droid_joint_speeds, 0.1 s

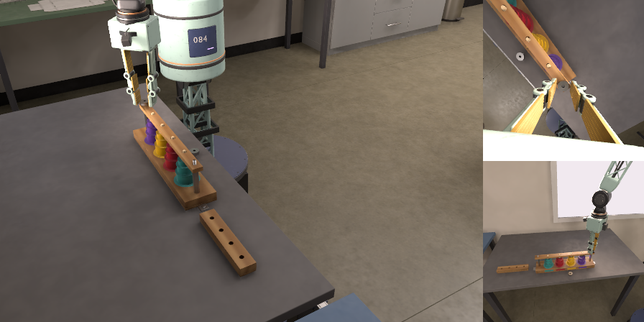R joints 35 42 118 0 20 8, 577 -390 945, 0 0 -100, -69 -72 0, 39. Torso joints 234. Base. Camera 1868 -725 1574, -74 38 -56, 47 89 -1

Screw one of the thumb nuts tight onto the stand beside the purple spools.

[-0.01, 0.01, -0.01, -0.01, 0.00, -1.59, 0.78, 0.000, 0.000, 0.000, 0.00]
